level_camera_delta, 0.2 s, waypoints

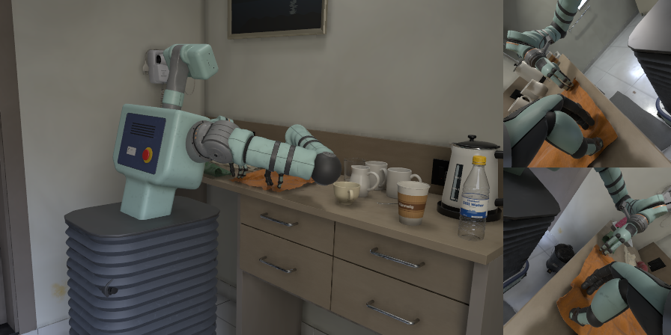R 88 393 1657, 0 100 0, -66 0 75, 34, tips 13 17 105, 18 63 106, 3 63 105. L -50 394 1801, 0 100 0, -69 0 72, 22, tips 13 -21 104, 18 -54 105, 4 -58 105. Base. Camera 1259, 0 20 98, 100 -2 0

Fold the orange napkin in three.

R505486504500500500507t500496500i501503500m500503500 L504486505500500500517t500508500i500488500m500492500 B500500500
